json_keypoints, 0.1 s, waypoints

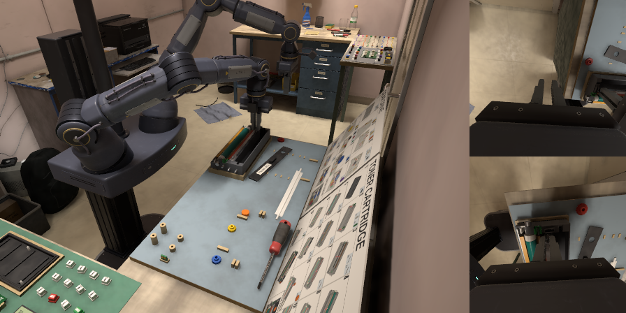R 445 230 83, 1 0 -100, 100 0 1, 7. L 501 424 167, 0 0 -100, 1 -100 0, 14. Base. Camera 818 -738 636, -36 75 -55, 91 42 -2
{"right": {"points": [444.4, 229.7, 202.9, 431.5, 229.7, 82.8, 458.7, 229.8, 82.9]}, "left": {"points": [500.3, 423.4, 286.9, 500.7, 406.3, 166.9, 500.5, 440.8, 166.9]}, "base": [0.0, 0.0, 0.000]}

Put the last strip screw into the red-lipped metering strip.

{"right": {"points": [445.6, 229.3, 202.8, 428.6, 228.7, 82.8, 461.7, 228.5, 82.7]}, "left": {"points": [500.7, 423.1, 287.2, 500.5, 405.1, 167.3, 500.6, 440.5, 167.2]}, "base": [0.1, 0.5, -0.001]}
